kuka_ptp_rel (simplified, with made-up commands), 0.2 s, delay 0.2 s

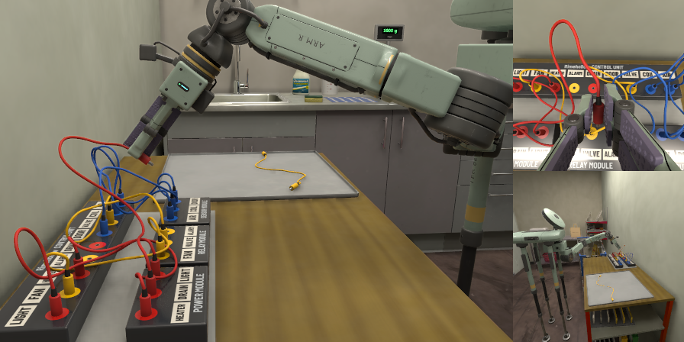R joints -63 102 72 85 95 75 -26, 886 182 205, 62 1 -79, 1 -100 0, 12. Torso joints 610. Base. Camera 768 894 357, -9 -96 -27, -100 9 0

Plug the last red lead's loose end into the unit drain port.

PTP_REL {A1 -0.05, A2 -3.81, A3 2.33, A4 1.27, A5 4.76, A6 -3.73, A7 -1.43}
GRIP(11.4)
